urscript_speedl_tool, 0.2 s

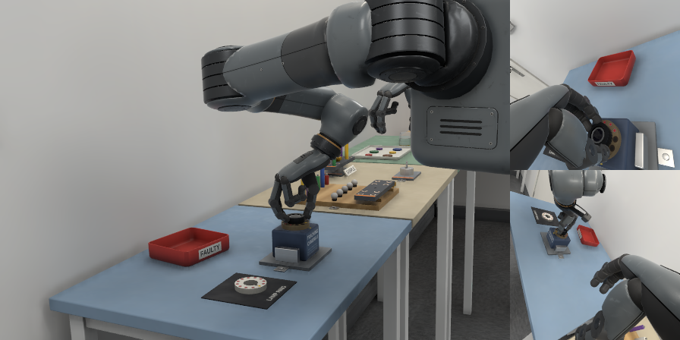R 330 182 1421, -2 100 -1, -98 -2 -18, 62, tips 17 8 124, 27 86 125, 6 86 125, -13 40 67. L 69 323 1191, -1 100 0, 98 1 19, 31, tips 17 -22 123, 26 -70 125, 6 -69 124, -13 -40 60. Base. Camera 420, -1 19 98, 100 4 0

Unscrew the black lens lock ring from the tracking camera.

speedl(in_tool([0.000, 0.000, 0.000, 0.00, 0.00, 0.00]), a=5) # right
rq_move(90) # right
set_thumb([0.000, 0.000, 0.000]) # right
set_index([0.000, 0.000, 0.000]) # right
set_middle([0.000, 0.000, 0.000]) # right
set_ring([0.000, 0.000, 0.000]) # right
speedl(in_tool([0.000, -0.003, 0.004, 0.01, 0.01, -2.00]), a=5) # left
rq_move(212) # left
set_thumb([0.000, 0.000, 0.000]) # left
set_index([0.000, 0.000, 0.000]) # left
set_middle([0.000, 0.000, 0.000]) # left
set_ring([0.000, -0.003, -0.007]) # left
set_base([0.000, 0.000, 0.00])
